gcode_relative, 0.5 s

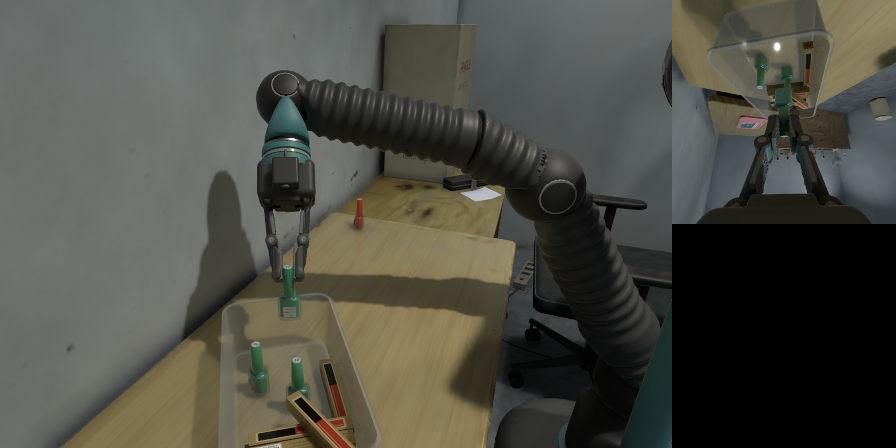R 153 582 156, -63 20 -75, -29 -96 -1, 12. Camera -311 704 424, 85 -34 -40, -37 -93 0

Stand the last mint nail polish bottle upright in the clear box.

G91 G1 X0.4 Y0.4 Z-68.2 A0.0 B0.0 C0.0 S0.1
